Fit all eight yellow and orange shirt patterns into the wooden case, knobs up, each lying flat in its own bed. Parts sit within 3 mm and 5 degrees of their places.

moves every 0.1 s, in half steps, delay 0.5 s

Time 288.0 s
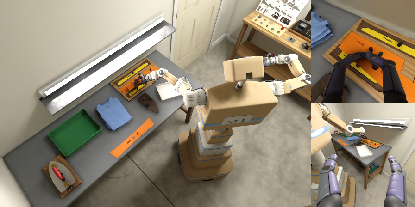C559 R684836550402517493494504600126t500426646i500574647e761819495 L453898542425565513515498599007t500512645i500489646e548846498

hold
hold
hold
hold
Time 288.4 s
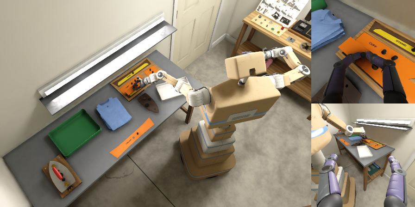C559 R680836559402517486486504599126t500426646i500574647e761819510 L450898533424565507508498600007t500512645i500489646e549846497

L498522496498500500500
L498546494496498502500
L498548496
L498534498
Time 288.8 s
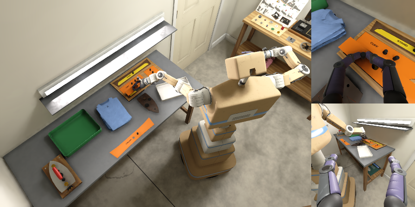C559 R680836558402517486487504599126t500426646i500574647e761819510 L450899533424565507508498600007t500512645i500489646e549846497

L500518496
hold
hold
hold
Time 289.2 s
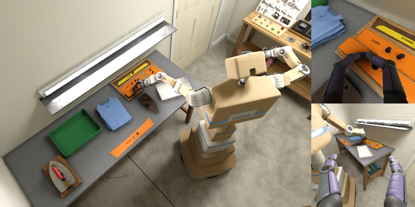C559 R680836559402517486487504599126t500426646i500574647e761819510 L450906533423564505507500600007t500512645i500489646e545846496

L500500498
L500504496502502498500
L500508496
L502510496
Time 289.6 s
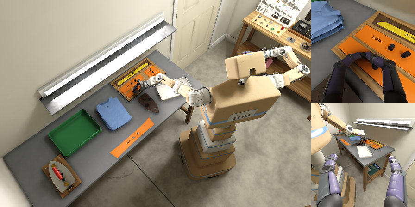C559 R680836559402517486487504599126t500426646i500574647e761819510 L450909533423564505507500600007t500512645i500489646e544846495

L500506498
hold
hold
hold
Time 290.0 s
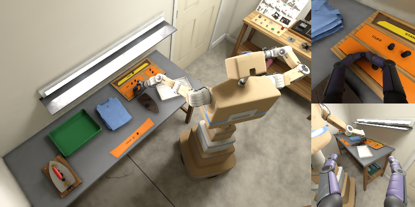C559 R680836559402517486487504599126t500426646i500574647e761819510 L450910533424565506508499600007t500512645i500489646e544847495

L500500496t500489495i500518492
L500502496t500501500i500501500
L500500496t500502500i500498500
Lt500504500i500496500
L500498496t500510500i500489500
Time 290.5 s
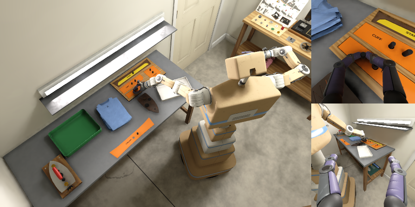C559 R680836559402517486487504599126t500426646i500574647e761819510 L450911533424564507508499600008t500514645i500488646e543847495

L500492496t500514500i500485500
L500478492t500510500i500488500
L501460484t500504500i500494500
L504446462498504500500
L507440438498506500500
L510446417500508498500
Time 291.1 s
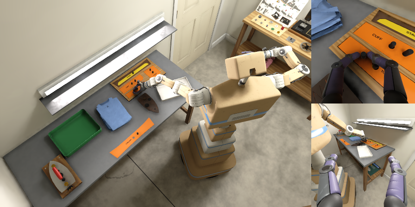C559 R680836559402517486487504599126t500426646i500574647e761819510 L450911533424565506508499600027t500523646i500479646e544847495

L509456405500510498500
L509466397500510498500
L509474395500510498500
L509478395500510498500
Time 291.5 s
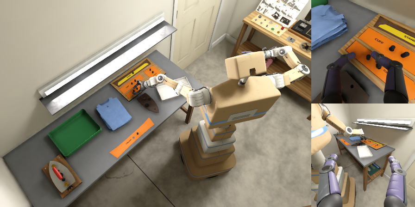C559 R680836559402517486486504599126t500426646i500574647e761819510 L451901526424565508510500599038t500528646i500473646e553851493

L509478395498510498500
L509478395498510498500
L509480397500510498500
L509480397500510498500
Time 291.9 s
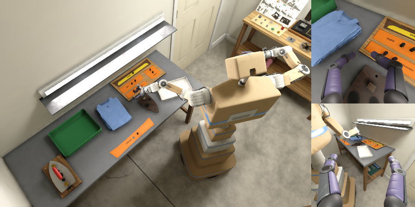C559 R680836558402517486486504599126t500426646i500574647e761819510 L454893505427566514519499598038t500528646i500473646e560860485

L509478395500510498500
L509478393500510498500
L511484397498510496500
L513490395498510496500
